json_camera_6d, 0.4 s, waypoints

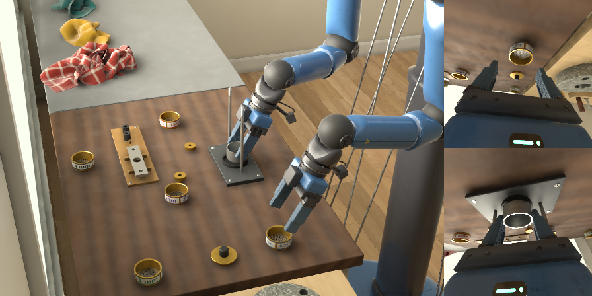R 42 -1 1772, -45 81 38, 29 53 -80, 57. L 138 147 1502, -45 81 37, 29 53 -80, 80. Base. Camera 1028, 0 -83 -55
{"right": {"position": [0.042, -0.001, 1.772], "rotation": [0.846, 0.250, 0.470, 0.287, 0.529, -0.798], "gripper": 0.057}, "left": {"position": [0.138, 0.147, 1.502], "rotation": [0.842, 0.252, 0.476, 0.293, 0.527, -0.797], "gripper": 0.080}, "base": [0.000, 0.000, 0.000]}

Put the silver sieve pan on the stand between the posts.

{"right": {"position": [0.036, 0.011, 1.777], "rotation": [0.846, 0.251, 0.471, 0.288, 0.529, -0.798], "gripper": 0.047}, "left": {"position": [0.138, 0.147, 1.502], "rotation": [0.842, 0.251, 0.477, 0.294, 0.527, -0.797], "gripper": 0.080}, "base": [0.000, 0.000, 0.000]}
